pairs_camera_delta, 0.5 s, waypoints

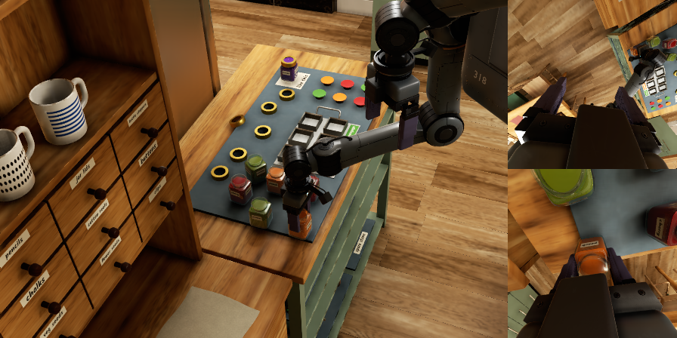R 126 138 1720, 8 74 67, 47 -62 63, 55. L 252 -79 1172, 8 74 67, -43 -58 69, 94. Base. Camera 1333, -8 -74 -67

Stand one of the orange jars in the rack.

R: position x=-5 y=-50 z=-43 grip=-11 | L: position x=+0 y=+0 z=+0 | base forward=+0 left=+0 turn_left=+0.0
